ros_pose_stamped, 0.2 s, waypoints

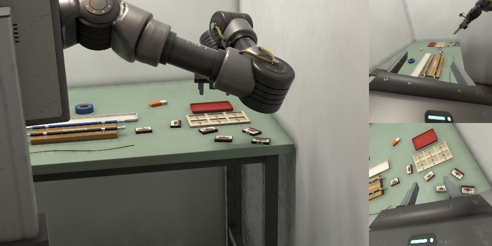R 349 -598 151, 66 -17 -73, -29 -96 -5, 62. L 502 52 227, 18 -98 -7, -93 -15 -34, 110. Camera -1234 -122 631, 92 -22 -33, -25 -97 -4
right_pose: {position: {x: 0.3486, y: -0.5979, z: 0.1509}, orientation: {x: 0.919, y: -0.146, z: 0.365, w: 0.032}}
right_gripper: {position: 0.0625}
left_pose: {position: {x: 0.5018, y: 0.0516, z: 0.2267}, orientation: {x: 0.473, y: -0.558, z: 0.591, w: 0.339}}
left_gripper: {position: 0.1100}

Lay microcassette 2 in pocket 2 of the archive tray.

right_pose: {position: {x: 0.3388, y: -0.6094, z: 0.0989}, orientation: {x: 0.940, y: -0.182, z: 0.287, w: 0.040}}
left_pose: {position: {x: 0.5016, y: 0.0518, z: 0.2270}, orientation: {x: 0.473, y: -0.558, z: 0.592, w: 0.339}}
